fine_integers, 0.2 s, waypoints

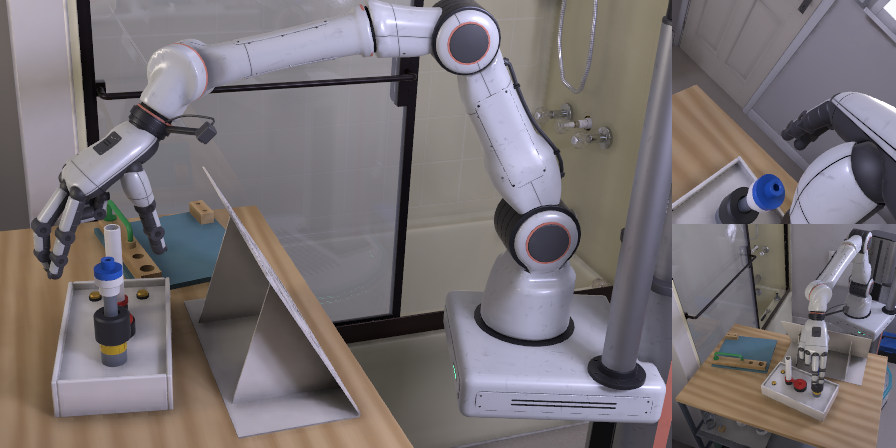R 730 170 236, 2 0 -100, 85 53 2, 136, tips 22 -15 175, 34 147 177, 9 146 178, -14 58 93, -31 56 84. Base. Camera 402 1439 886, -1 -91 -42, -100 -1 4
72983,16975,23629,15112,27336,238,13630,2178,-1473,17548,3391,14709,17748,894,14605,17792,-1406,5761,9342,-3058,5566,8420,0,0,0

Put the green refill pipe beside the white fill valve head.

73191,16032,25117,15147,27396,136,11844,2178,-273,17648,3391,13409,17848,894,13405,17792,-1407,5676,9392,-3028,5572,8431,16,-8,-9
